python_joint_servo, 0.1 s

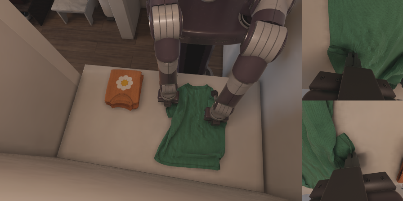R joints -11 33 53 87 -1 6 12, 372 -128 14, 1 0 -100, 0 -100 0, 3. L joints -15 57 13 97 0 13 16, 436 85 18, 0 0 -100, 0 -100 0, 5. Torso joints 767. Base. Camera 677 -88 916, -32 -14 -94, -15 98 -9
right.servo_j([-0.193, 0.576, 0.920, 1.524, -0.013, 0.113, 0.202])
right.gripper.move(0.003)
left.servo_j([-0.270, 1.002, 0.226, 1.689, 0.001, 0.223, 0.273])
left.gripper.move(0.005)
torso.move(0.767)
base.move(0.000, 0.000, 0.000)

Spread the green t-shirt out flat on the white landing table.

right.servo_j([-0.193, 0.582, 0.921, 1.519, -0.013, 0.111, 0.201])
right.gripper.move(0.004)
left.servo_j([-0.276, 1.004, 0.225, 1.686, 0.001, 0.226, 0.278])
left.gripper.move(0.002)
